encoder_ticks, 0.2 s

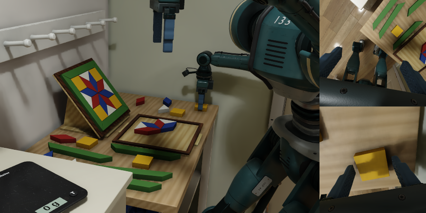R joints -51 29 56 106 55 -89 -12, 90 -577 23, 0 0 -100, -39 -92 0, 70. L joints 121 20 -93 91 119 -97 72, 415 38 415, 0 0 -100, 0 -100 0, 110. Torso joints 389. Base. Camera 597 877 567, -20 -92 -35, -98 20 4
1469,2376,2688,3251,2669,1040,1912,70,3422,2273,991,3081,3403,943,2869,110,389,0,0,2048

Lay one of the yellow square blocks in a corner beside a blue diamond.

1469,2376,2688,3251,2669,1040,1912,50,3422,2273,991,3081,3403,943,2869,110,389,0,0,2048
